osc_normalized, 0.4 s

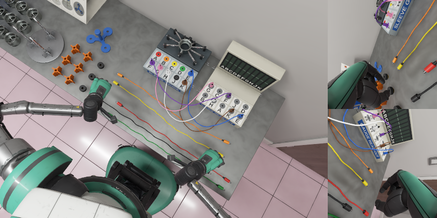R 366 -249 939, -1 -53 -84, 100 -5 2, 9, tips 15 30 124, 15 64 126, 6 44 74, -10 40 66, -22 39 60. L 374 352 931, 1 54 -84, -100 -1 -2, 8, tips 16 -31 124, 15 -64 125, 7 -43 74, -10 -40 66, -22 -39 59. Base. Camera 275 -58 1877, 18 12 -98, 54 -84 0

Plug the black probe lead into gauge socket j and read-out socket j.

[-0.130, 0.004, -0.171, -0.206, 0.018, 0.025, 0.80, 0.000, 0.000, 0.000, 0.000, 0.000, 0.000, 0.000, 0.000, 0.000, 0.000, 0.000, 0.000, 0.000, 0.000, 0.000, -0.118, 0.012, -0.144, 0.209, 0.010, -0.006, 0.83, 0.000, 0.000, 0.000, 0.000, 0.000, 0.000, 0.000, 0.000, 0.000, 0.000, 0.000, 0.000, 0.000, 0.000, 0.000, 0.000, 0.000, 0.000]
